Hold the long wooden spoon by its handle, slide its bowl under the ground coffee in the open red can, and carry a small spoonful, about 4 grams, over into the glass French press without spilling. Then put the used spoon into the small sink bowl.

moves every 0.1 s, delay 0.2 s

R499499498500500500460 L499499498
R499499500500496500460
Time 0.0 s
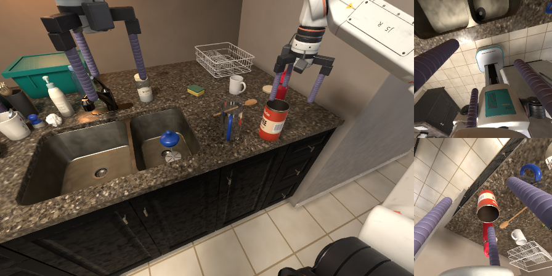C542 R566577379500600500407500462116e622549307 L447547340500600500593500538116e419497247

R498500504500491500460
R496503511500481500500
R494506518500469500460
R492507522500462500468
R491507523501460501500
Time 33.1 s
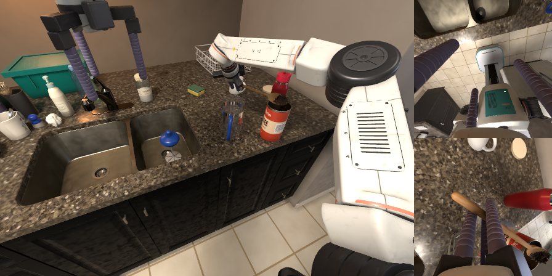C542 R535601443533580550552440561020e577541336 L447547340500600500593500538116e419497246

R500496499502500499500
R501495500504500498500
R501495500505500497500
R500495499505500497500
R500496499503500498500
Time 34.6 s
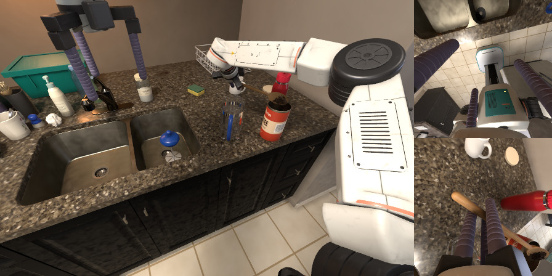C542 R535600444537575556549434557020e577540335 L447547340500600500593500538116e419497246

R499499497498500502500
R498501496494500504500
R497502495490500506500
R496503494486499508500
R495504492484499509500
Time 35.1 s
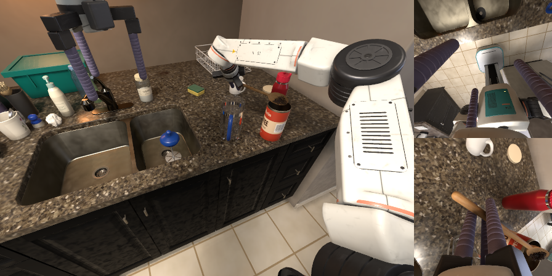C542 R535601443533580551552440561020e577541336 L447547340500600500593500538116e419497246

R495503491484499509500
R495502492485499510500
R495502492485499510500
R496502491484500509500
R496501492485500508500
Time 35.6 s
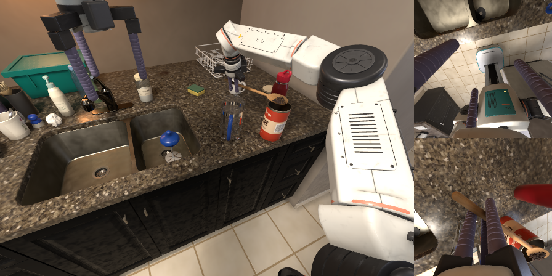C542 R532603440516595525559470575020e571545339 L447547340500600500593500538116e419497246

R496500493489500507500
R497500494493500504500
R499499495496500502500
hold
hold
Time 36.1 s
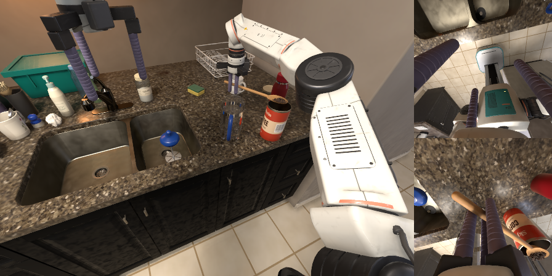C542 R530604437503600504561495579020e562549342 L447547340500600500593500538116e419497246

R500498498
hold
hold
R497497497
R494495496500499500500
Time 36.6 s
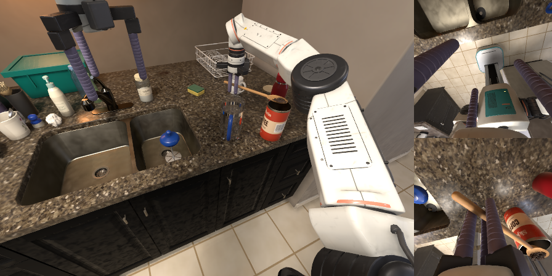C542 R530604437503600503561496579020e562549342 L447547340500600500593500538116e419497246

R488493494500497500500
R481491492500496500500
R472491489500495499500
R466492486500493499500
R462495485500492500500
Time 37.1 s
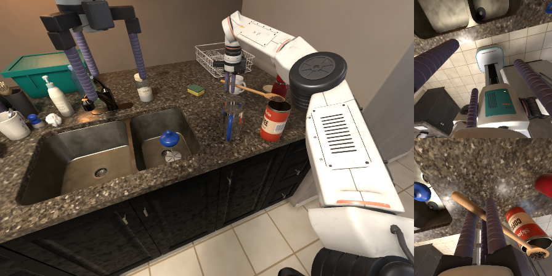C542 R524601435503600503557496582020e558547342 L447547340500600500593500538116e419497246

R461496485500492500500
R459498484500492500500
R457498482500491500500
R455499481500491500500
R455499481500491501500
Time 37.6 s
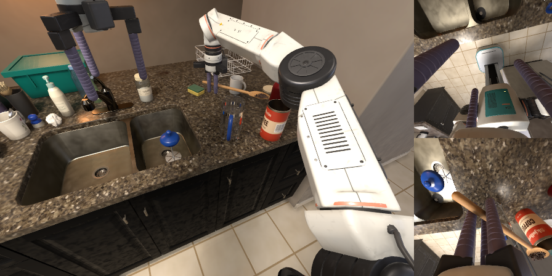C542 R502600428503600504544495590020e550545341 L447547340500600500593500538116e419497246

R456499481500490501500
R460499482500490500500
R467499484500492500500
R474499487500495500500
R484499491500497500500
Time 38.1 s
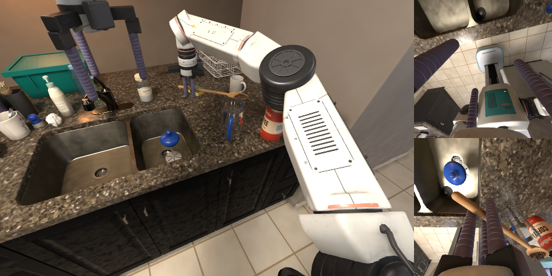C542 R478600419502600504526495596020e539544340 L448547340500600500593500538116e420497246

R491499494500498500500
hold
R500499498
hold
hold
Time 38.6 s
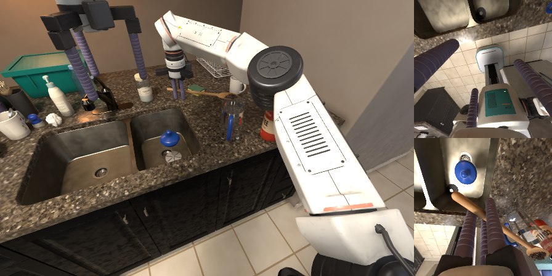C542 R471600416502600504522496597020e535545339 L448547340500600500593500538116e420497246

hold
hold
R501499498
hold
R501499498
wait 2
R500495498501500502500
R499490499502499506500
R499483499502500511500
